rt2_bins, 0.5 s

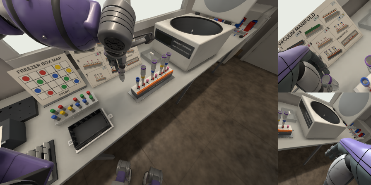R 358 -352 1114, 0 0 -100, 100 0 0, 96, tips 15 -12 123, 21 106 124, 4 106 125, -13 107 122. L 466 158 969, -1 0 -100, -77 -64 0, 19, tips 15 -31 124, 23 -66 125, 6 -65 125, -10 -42 56. Base. Head 12 54. Camera 175 15 1242, 57 12 -81, 21 -98 0

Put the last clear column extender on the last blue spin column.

0 128 128 128 128 128 128 0 128 128 128 128 128 128 128 128 128 128 128 128 148 82 135 128 128 116 243 128 128 128 128 128 128 128 128 128 128 128 128 128 128 128 128 128
